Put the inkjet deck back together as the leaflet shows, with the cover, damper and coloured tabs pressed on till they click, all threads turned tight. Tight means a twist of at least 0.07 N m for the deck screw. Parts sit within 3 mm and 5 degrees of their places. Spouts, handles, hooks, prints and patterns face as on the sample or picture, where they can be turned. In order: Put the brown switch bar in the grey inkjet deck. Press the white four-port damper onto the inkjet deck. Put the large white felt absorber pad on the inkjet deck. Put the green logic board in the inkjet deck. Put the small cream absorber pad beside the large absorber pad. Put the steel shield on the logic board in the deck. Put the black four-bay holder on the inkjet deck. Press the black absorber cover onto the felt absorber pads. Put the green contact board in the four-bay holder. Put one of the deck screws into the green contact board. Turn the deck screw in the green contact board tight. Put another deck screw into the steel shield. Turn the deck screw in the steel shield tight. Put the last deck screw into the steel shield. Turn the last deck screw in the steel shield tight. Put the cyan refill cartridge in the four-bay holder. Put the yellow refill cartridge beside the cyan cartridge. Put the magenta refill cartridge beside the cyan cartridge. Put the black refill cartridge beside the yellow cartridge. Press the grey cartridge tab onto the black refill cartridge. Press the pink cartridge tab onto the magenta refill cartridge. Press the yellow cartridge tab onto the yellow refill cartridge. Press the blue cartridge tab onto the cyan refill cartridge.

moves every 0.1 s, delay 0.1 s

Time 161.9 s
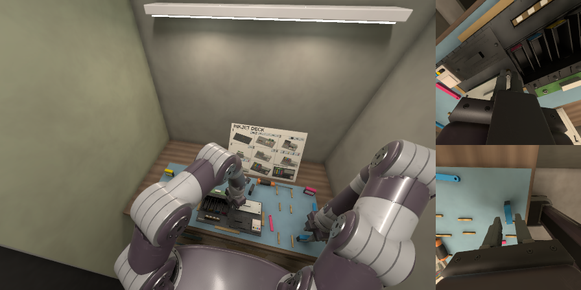C545 R597692302500600501498501400030e590566294 L521703338500600500442500581012e499585312

hold
hold
hold
L499499500500504500500
L499500500500523500500
L499500499500544500500
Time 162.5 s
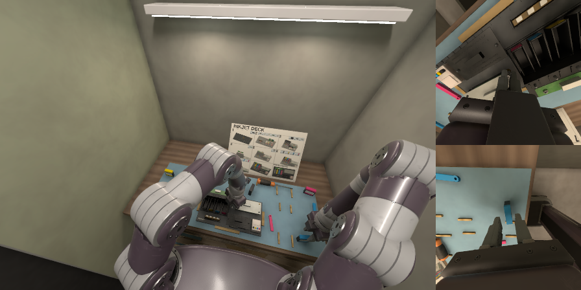C545 R597692302500600501498501400030e590566294 L521703338500600500444500583007e499585312

L499500499500554499500
L499500499500555499500
L499500499500554500500
L499500499500555500500
L499500499500555500500
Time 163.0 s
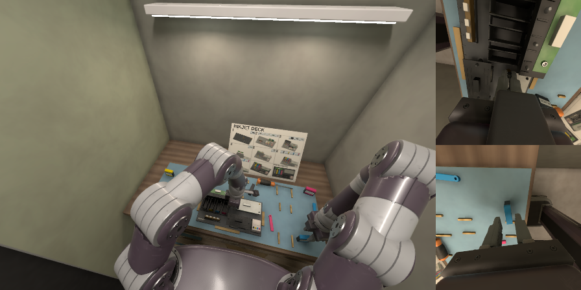C545 R598692302500600501498501400030e591566294 L521703338500600501533499594007e499585312

L499500499500555500500
L499500499499555500500
L499500499499556500500
L499500499500556500500
L499500499500555500500
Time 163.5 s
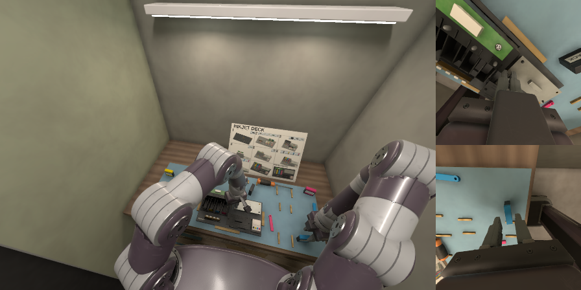C545 R598692302500600501498501400030e591566294 L521703338500600500598500520007e499585312

L499500499499555500500
L499500499499555500500
L499500499500556499500
L499500499500555499500
L498500499500555500500
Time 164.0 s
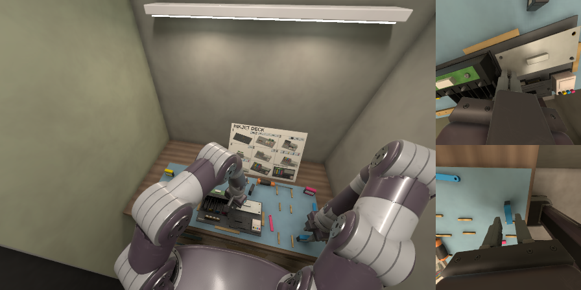C545 R597692302500600501498501400030e590566294 L521703338500600500567500426007e499585312

L498500499500555500500
L498500499500556500500
L498500499500552500500
Re501500500 L499500499500540500500e499503498
L499500500500527500500
